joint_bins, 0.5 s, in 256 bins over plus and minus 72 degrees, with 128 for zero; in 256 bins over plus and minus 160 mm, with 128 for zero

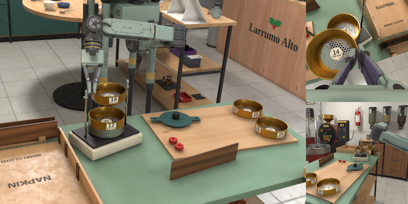R joints -6 110 79 99 102 89 -76, 689 -403 169, 54 -18 -82, -32 -95 -1, 4. Torso joints 619. Base. Camera 2047 -870 805, -80 43 -42, 44 90 8

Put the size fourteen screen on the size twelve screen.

142 125 135 93 131 120 149 0 128 128 128 128
